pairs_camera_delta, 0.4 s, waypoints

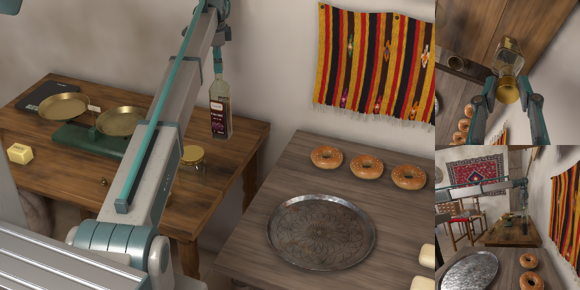R 1 -255 1883, 5 80 60, -6 -60 80, 31. Camera 1202, -5 -80 -60

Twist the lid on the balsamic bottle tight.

position x=+1 y=+10 z=+10 rotation rx=+0.6 ry=+10.0 rz=+7.5 grip=-31
